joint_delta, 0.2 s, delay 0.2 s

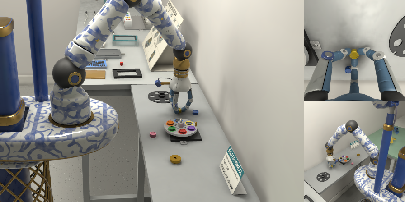R joints -24 35 -4 107 3 38 -42, 481 162 17, 0 0 -100, 49 87 0, 20, tips 0 -18 146, 15 8 147, -16 10 146. Torso joints 544. Base. Camera 161 -1380 817, 12 89 -44, 99 -12 4

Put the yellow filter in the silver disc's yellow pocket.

R521459498505496535480485t500507497i491495495m509495495 B500500500
